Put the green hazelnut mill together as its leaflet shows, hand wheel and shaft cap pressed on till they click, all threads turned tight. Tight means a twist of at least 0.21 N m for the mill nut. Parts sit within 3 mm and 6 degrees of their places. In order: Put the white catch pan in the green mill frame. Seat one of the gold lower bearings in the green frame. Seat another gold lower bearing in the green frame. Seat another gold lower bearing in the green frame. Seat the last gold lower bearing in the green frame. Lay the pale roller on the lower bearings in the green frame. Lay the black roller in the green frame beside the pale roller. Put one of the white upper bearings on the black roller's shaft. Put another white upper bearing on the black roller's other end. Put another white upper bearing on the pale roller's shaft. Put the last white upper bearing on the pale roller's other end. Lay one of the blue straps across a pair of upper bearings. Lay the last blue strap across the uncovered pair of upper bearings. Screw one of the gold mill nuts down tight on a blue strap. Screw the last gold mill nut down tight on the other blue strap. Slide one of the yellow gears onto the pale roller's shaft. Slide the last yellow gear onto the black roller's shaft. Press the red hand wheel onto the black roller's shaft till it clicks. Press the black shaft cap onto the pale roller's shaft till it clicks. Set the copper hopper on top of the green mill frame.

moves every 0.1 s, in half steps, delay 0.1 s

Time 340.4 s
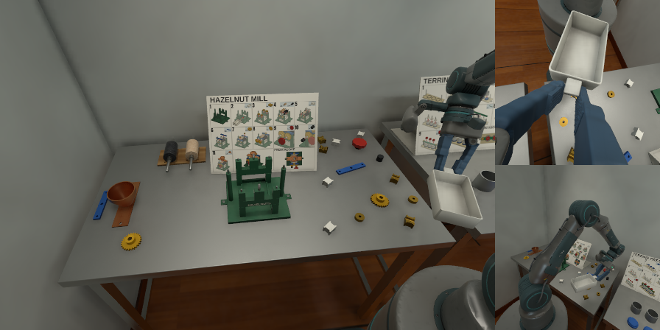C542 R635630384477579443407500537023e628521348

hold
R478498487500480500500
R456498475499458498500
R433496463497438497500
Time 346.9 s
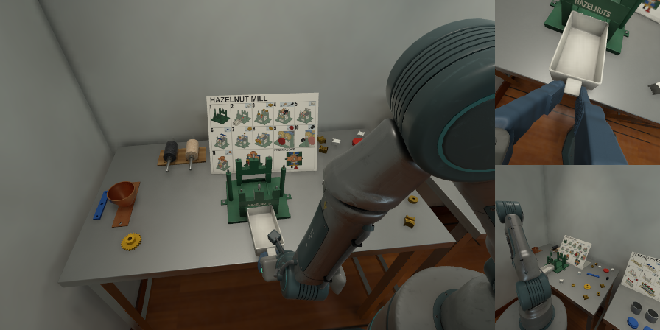C542 R516670345490580559599500516023e546526302

R487500506503508500500
hold
R497498500
hold
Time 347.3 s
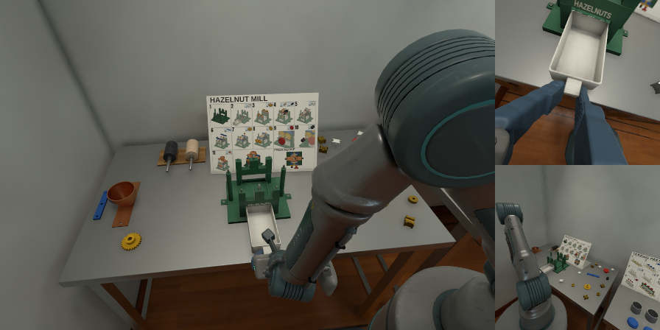C542 R514671346493580560599500511023e544528302

hold
R500500524501500502500
R495504549504502502500
R493504568
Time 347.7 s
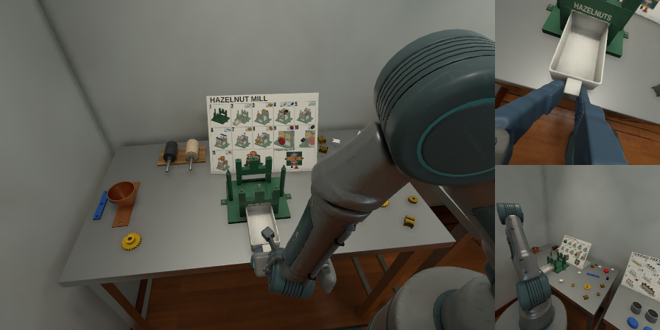C542 R513671349493579561599501511023e544529303

R494500569503500500500
R495498571
R495498571
R494498572
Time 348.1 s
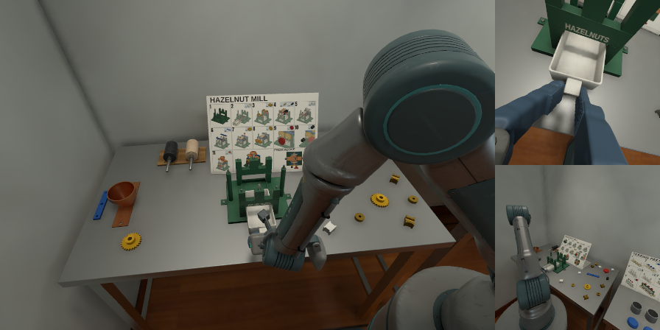C542 R511672366493578562599500511023e544531315

R496498568
R496498556
R497500542
R498500531
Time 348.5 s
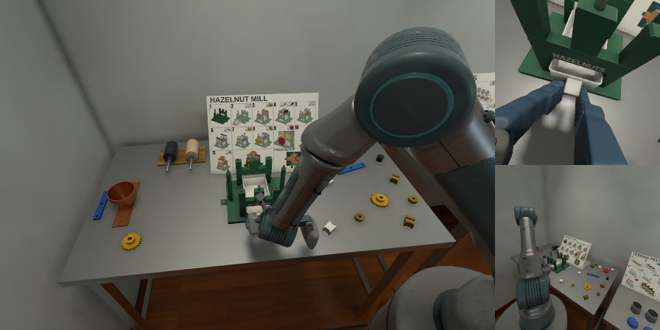C542 R510671378493578562599500511023e546533322

R498500525
R500500516
hold
hold
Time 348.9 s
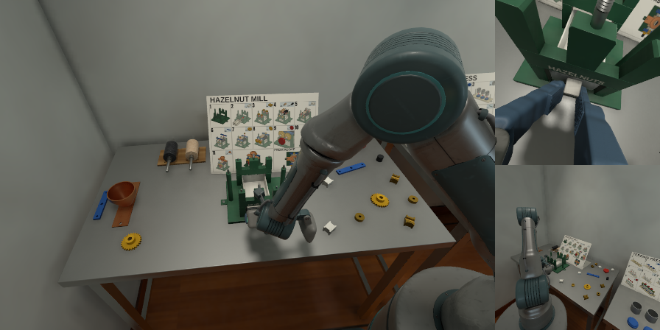C542 R509672381493578562599501511023e546533324

R501500504
R501500502
hold
hold
R501500502500502500510
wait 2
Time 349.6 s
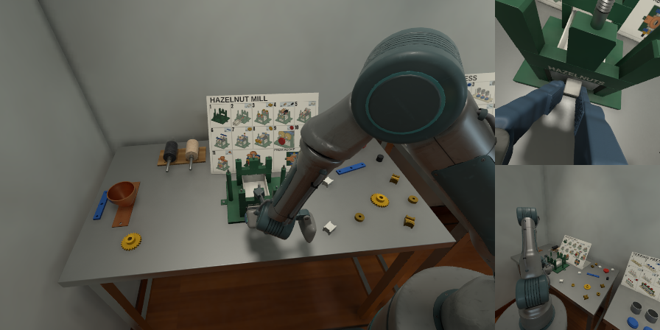C542 R509672381493578562599500510029e546533324

hold
R505494493
R506496492
R506496492
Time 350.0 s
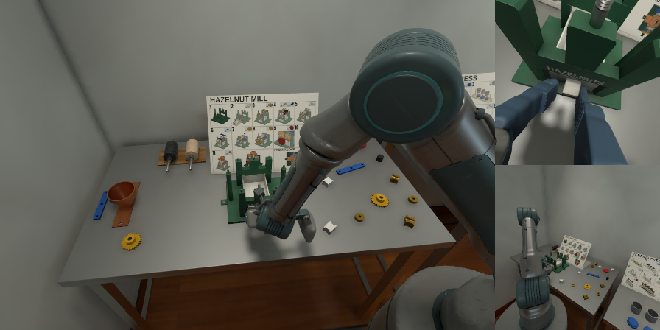C542 R510672381494578562600500510033e546534324

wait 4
R503498497
hold
R503498497
R503498497
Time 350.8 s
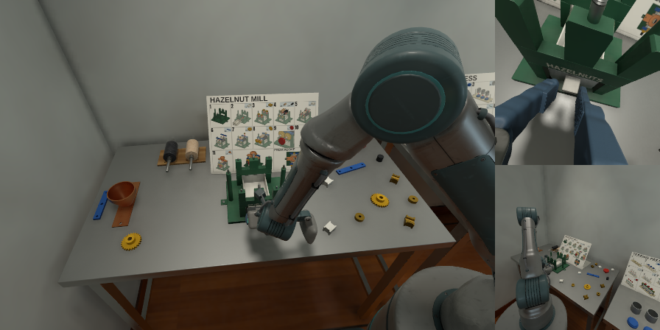C542 R510672380493578562600500510033e546533324

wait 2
R504480475
R507458454
R508426458501502502500
R513406481501510504500
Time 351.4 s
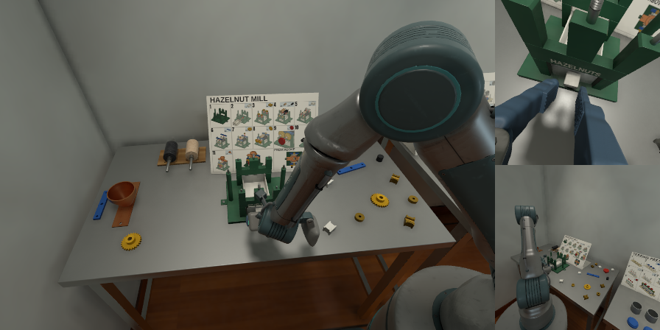C542 R511668376493578562599500510033e548530320

R524398509501530513500
R536400529501550523500
R543402540503562527500
R546406540503564527500
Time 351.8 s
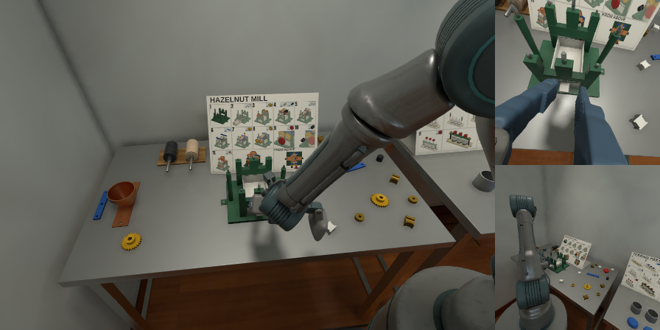C542 R515648376499577563599510490033e561518314

R547418538504566529500
R551434537505568530500
R553456539507572529500
R558474539507574529500
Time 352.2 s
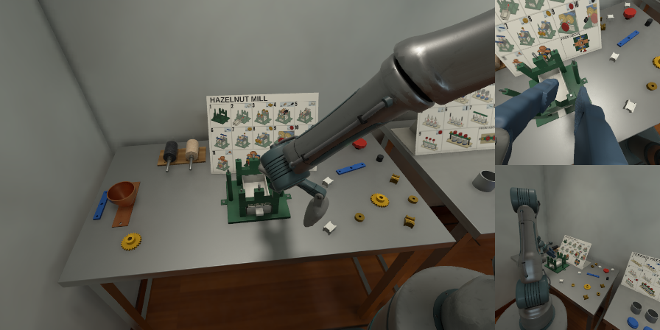C542 R524632385512577562579530447033e572512313

R560488538508576530500
R560492535509576532500
R559496534509576529500
R559496534509576529500
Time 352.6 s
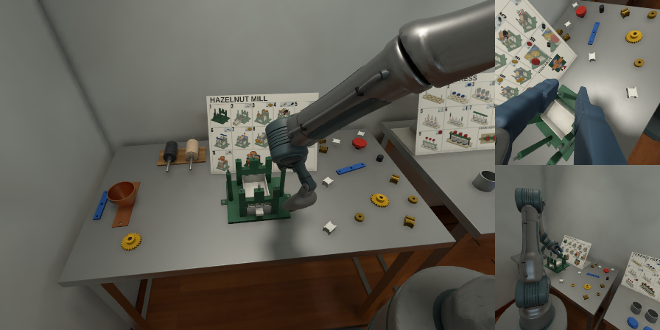C542 R536628394527579554532546417033e574512317

R557496532509578529500
R556496531509578529500
R553496530510578526500
R551496530510576526500
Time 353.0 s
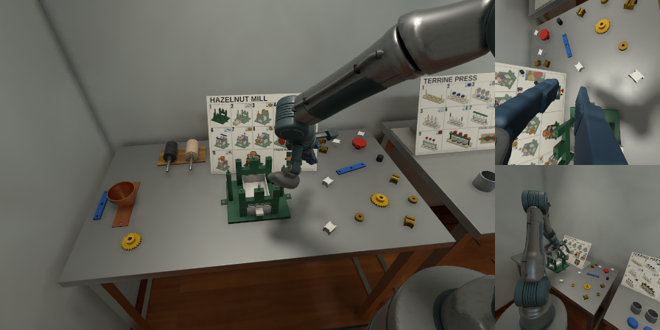C542 R548628401537584541473551419033e576514324

R548496530510576526500
R546496531511578525500
R542496532510578523500
R539496535508578525500
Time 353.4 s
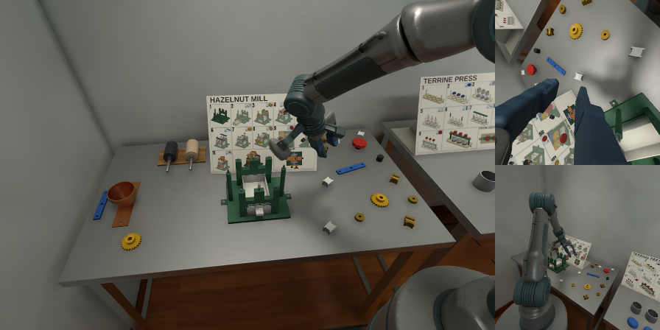C542 R558628408539589524425546452033e580516331

R536496538508578525500
R533496540507578523500
R528494544506578524500
R527496548504578523500
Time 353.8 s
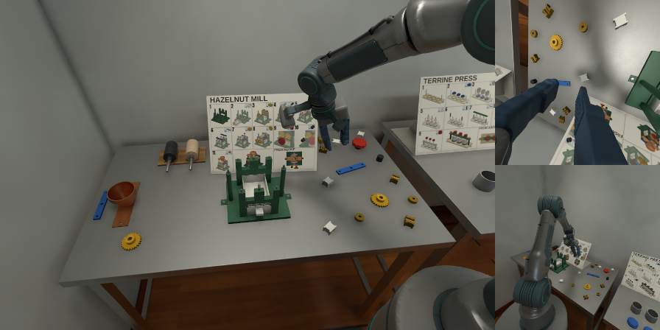C542 R565628416532594508405532505033e584518339

R525496553504578523500
R522498555503578524500
R520498562501578526500
R520500568500578524500
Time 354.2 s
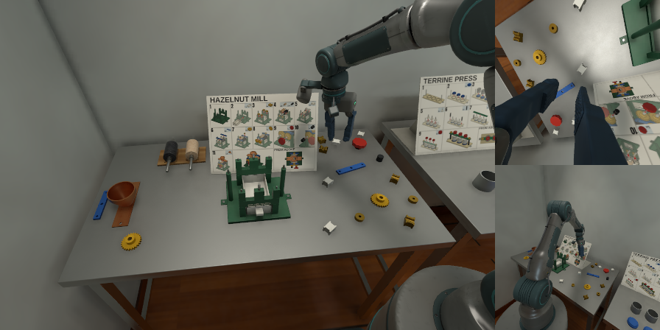C542 R570627429513599495424513563033e591525352

R521506575498578525500
R519510579497576527500
R519522579497572527500
R518536578497568524500
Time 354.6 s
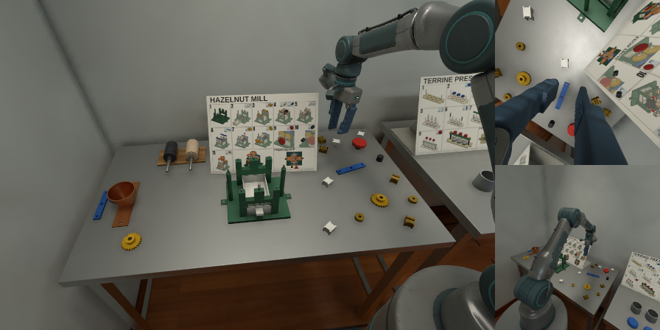C542 R573629443493599491462506592033e596532361

R517554573497560524500
R517570571496552522500
R517580568496548522500
R516584566497546521500
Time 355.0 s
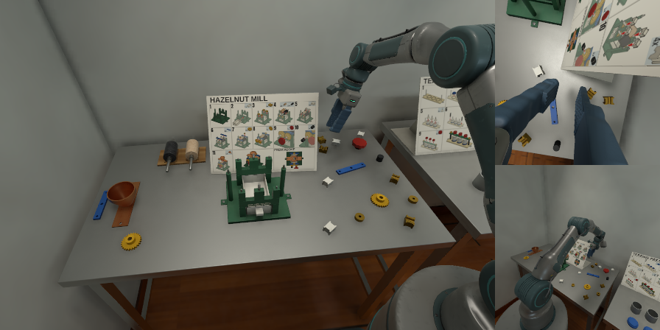C542 R577640459473596495506507600033e603545373

R515586559497542518500
R512584550498536515500
R508570533499522511500
R502550514501510504500
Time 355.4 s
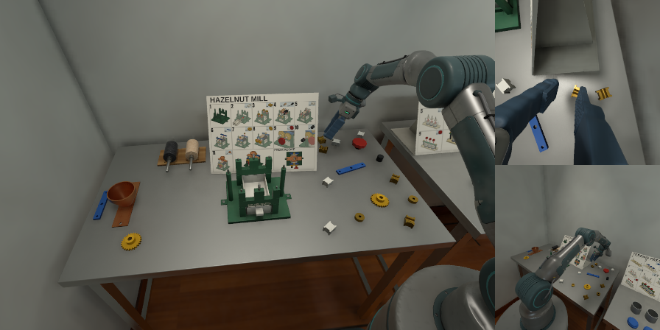C542 R580658473460592501534514593033e608562383

R498526501
R499510498503500500500
hold
R502500496500500500500
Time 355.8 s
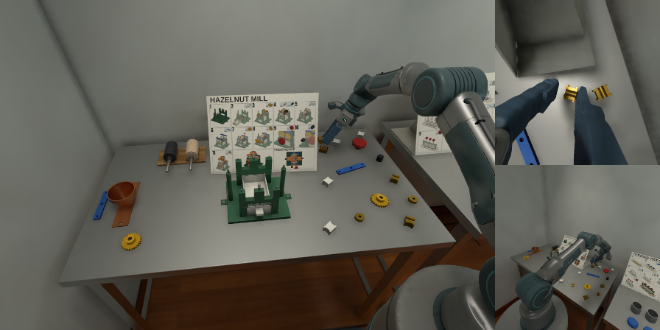C542 R580665475457590504538514591033e609567385

hold
hold
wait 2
R497496497
hold
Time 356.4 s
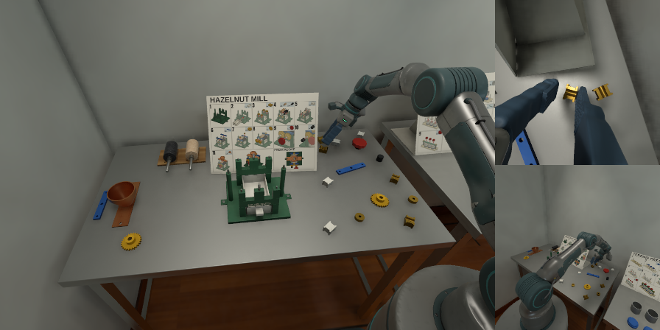C542 R580665475458590503538514591033e609567385

R497496497
hold
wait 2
R500522497501500502507
R500546494
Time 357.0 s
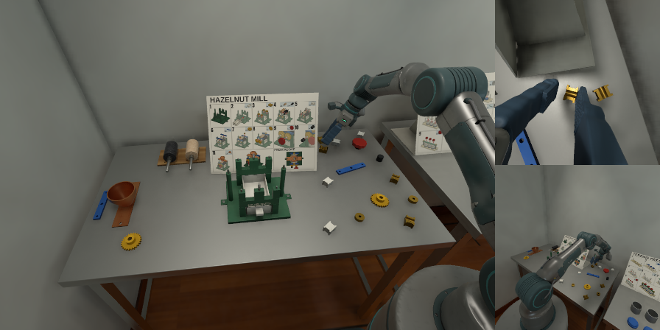C542 R580665475458591503538514591033e609567385

R500556494
R499542496
R499524496
R500506497
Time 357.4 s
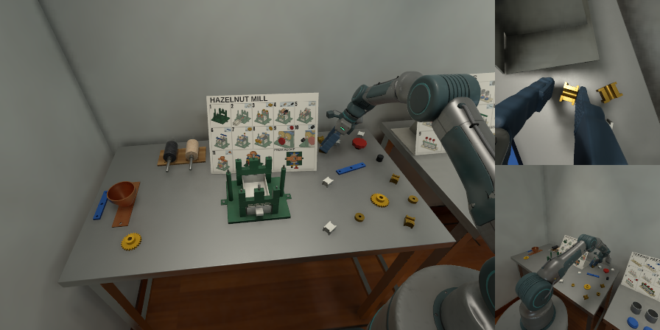C542 R580675474457590504538514591040e609572387

hold
hold
R500498497500500500460
hold
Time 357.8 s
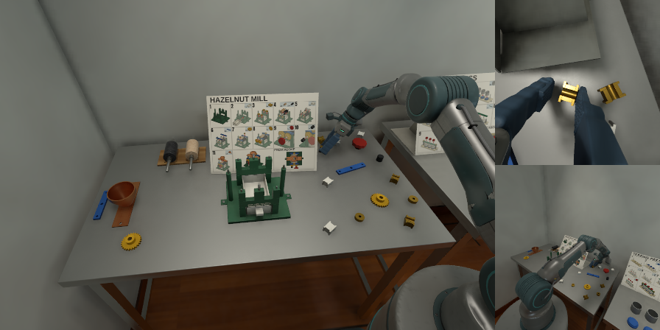C542 R580676474457590504538514591037e609573387

hold
hold
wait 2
R498482494
R496454490
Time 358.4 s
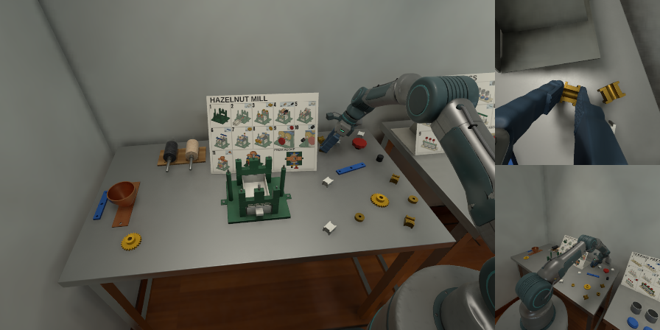C542 R580676474457590504538514591024e609573387

R491422481500498500500
R486400469500496500500
R483392462500494500500
R483390462
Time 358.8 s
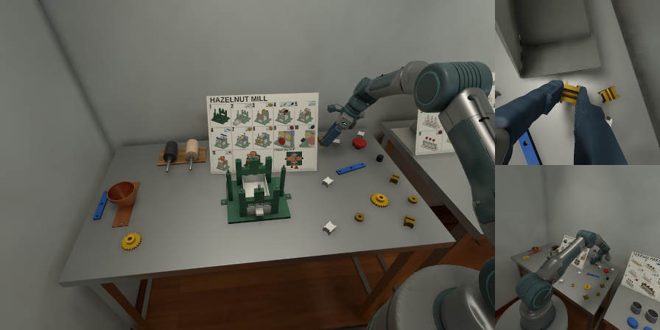C542 R578663471457590504537514592024e609562383

R481392461499494498500
R477396456499494498500
R470410444500492500500
R459432429498490501500
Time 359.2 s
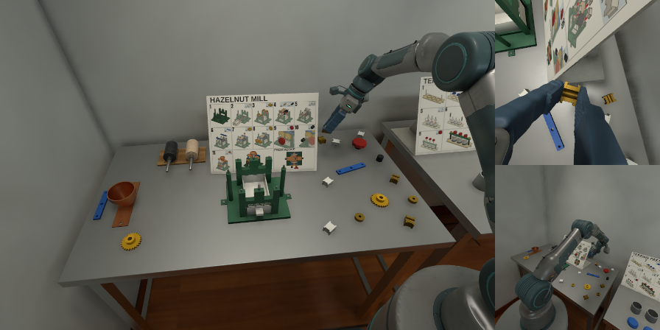C542 R573639461458591502534514593024e606541371

R444456418498486501500
R435478414497484500500
R426492413499484498500
R419500420500484500500
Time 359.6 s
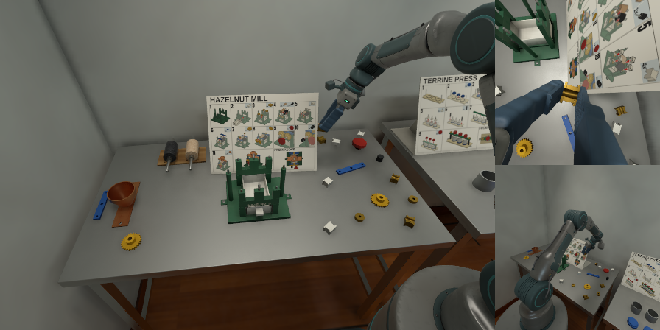C542 R563631447457590498526514596024e602532362

R411502426498484501500
R408502437498482501500
R401504448498482501500
R395504459500482500500
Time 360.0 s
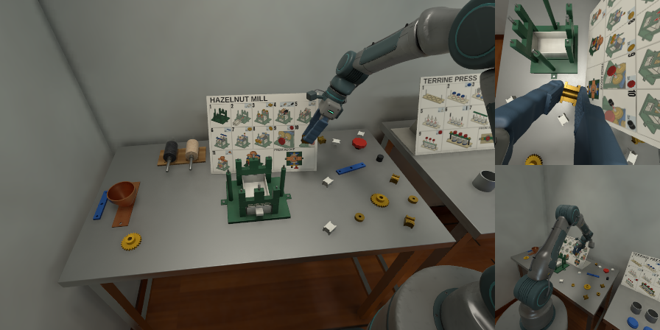C542 R545632432458591493514514598024e594527356

R391504473500482500500
R390502484498484501500
R398506493500486503500
R409516500501488502500
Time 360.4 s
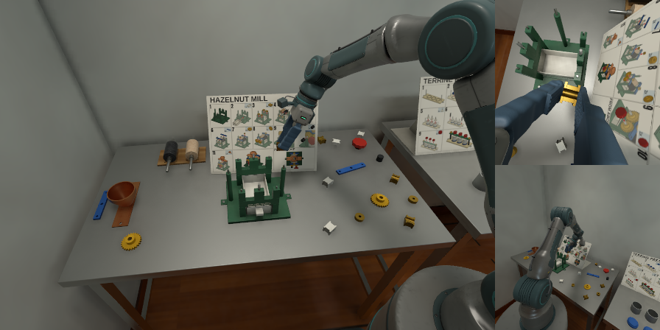C542 R523634425460591487502515599024e582531356

R435526501501490502500
R466534501
R490528501
R503512500
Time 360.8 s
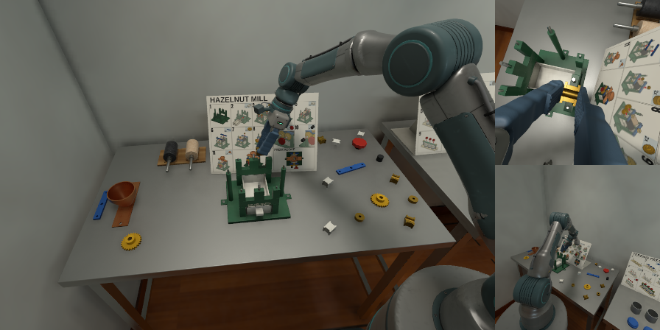C542 R508640426461591485494514599024e574539360

R504500499
hold
hold
hold
hold
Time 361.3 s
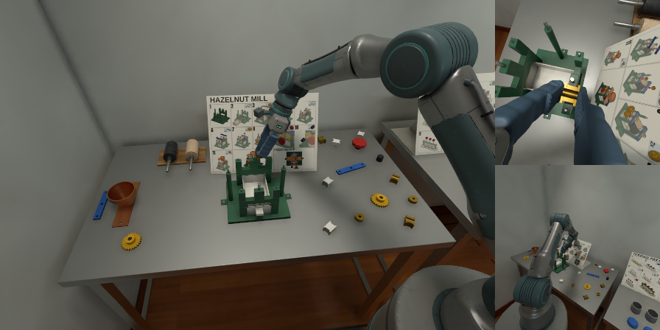C542 R508642426460591485495514599024e574540360

R506496500
hold
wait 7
R506502498499496498500
R510506499497494497500
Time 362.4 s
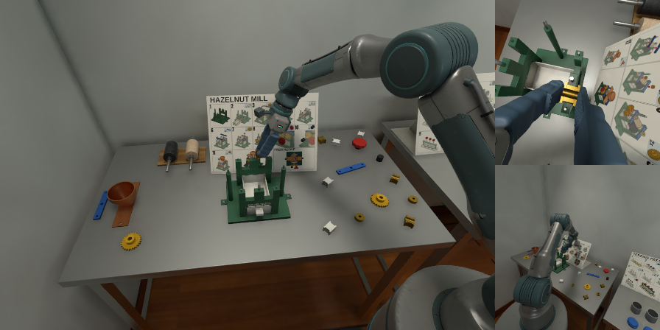C542 R508642426460591485495514599024e574540361

R507508499
R504504499
R505502496
R506498498
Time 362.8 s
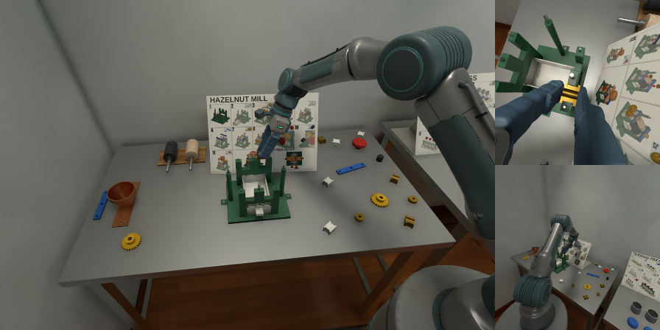C542 R509644426462591483492515598024e573542362

hold
R502496496
R498496494
R495496494
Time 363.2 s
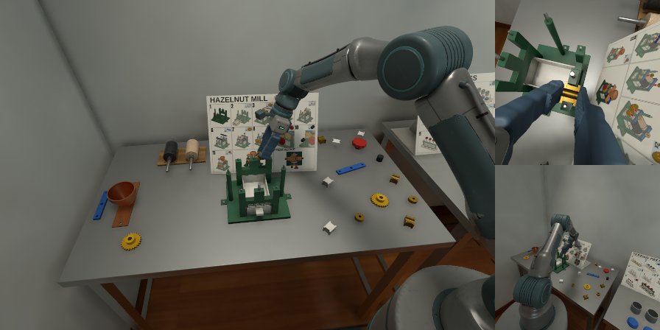C542 R509644426462591483492515599024e573542362

R498498494
hold
R505498496
R506498495
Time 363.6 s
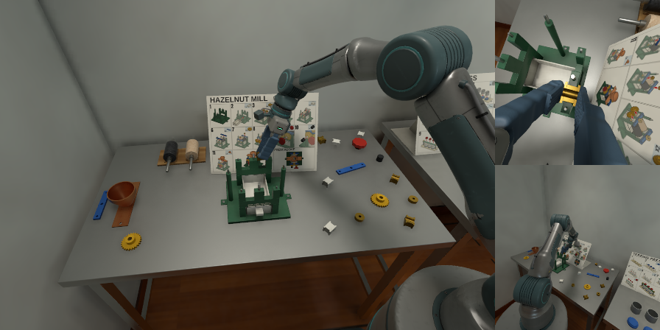C542 R508644426462591483492515599024e573542362

R506500495507500502500
R505500496514500501500
R503500497517500501500
R503504497513500499500
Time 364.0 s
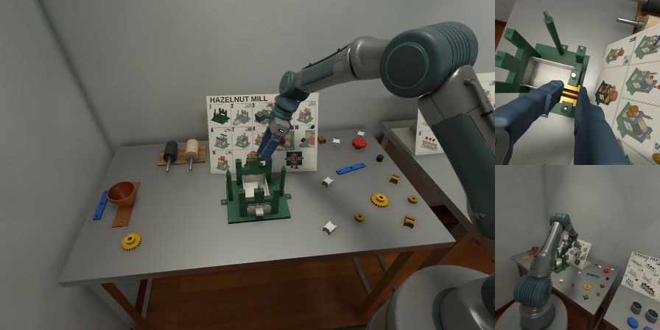C542 R509644426461591488492510599024e574539360

R503502497507500502500
hold
R503496497500500500500
hold
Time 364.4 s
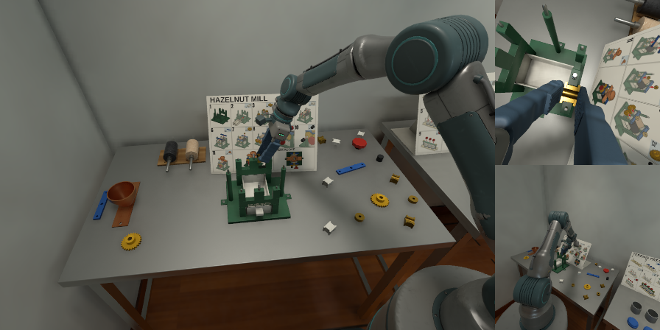C542 R509645426461592494492503600024e574537358

hold
R502514499503500500500
R503530497
R503536497503500500500
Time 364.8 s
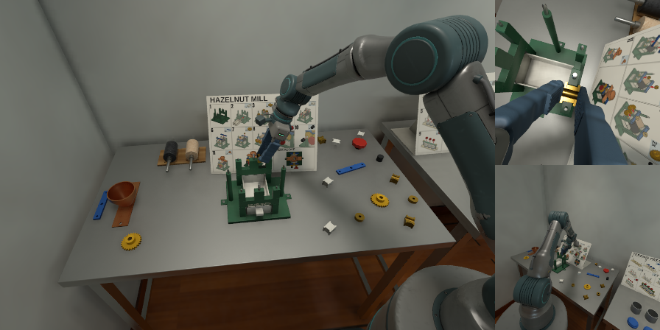C542 R509646426461592494492503600024e574538358

R504528499
R503516497
hold
hold
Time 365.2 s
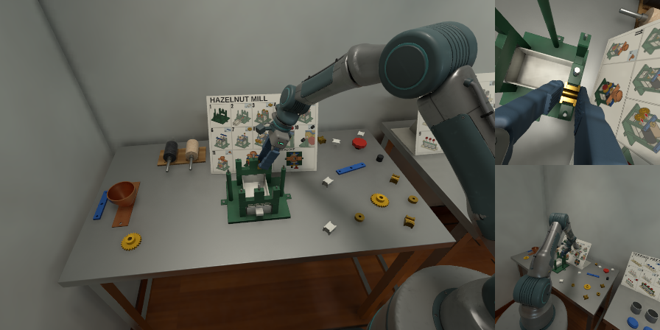C542 R509653426461592495492502600025e573540360

R502498499500500500510
R502498499500500500509
hold
hold
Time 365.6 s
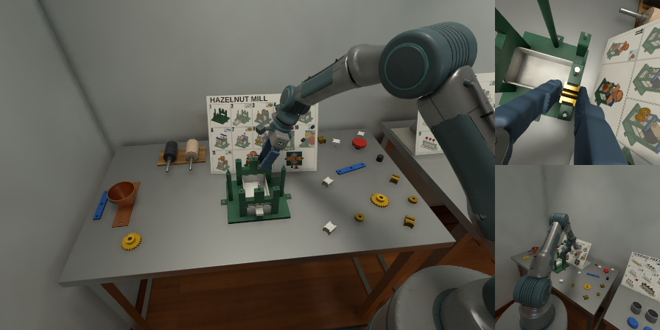C542 R509653426461592495492502600034e573540360

hold
R503496497
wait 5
R503466500
R503436500
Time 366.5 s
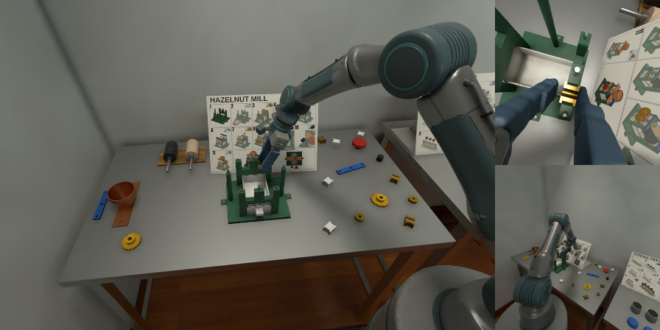C542 R509653426461592495492502600034e573539359

R510410496500502500500
R522408489499506498500
R548420476499514498500
R573442465497524497500
